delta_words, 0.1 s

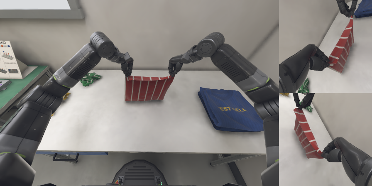R 190 352 459, 0 100 1, -57 0 82, 0, tips 17 45 124, 19 56 125, 5 51 126, -12 47 122, -28 49 109. L -65 352 462, 0 100 1, -58 1 -82, 0, tips 13 -37 125, 21 -50 126, 4 -48 126, -13 -47 122, -28 -49 109. Base. Head 0 47. Camera 1426, 0 74 67, 100 0 0

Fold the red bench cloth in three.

R down 19 near 20 tipaway 0t502535480i501480491m500489494r500500500l500500500 L down 19 near 21 tipaway 0t502487496i499507497m500504498r500500500l500499500 B500500500
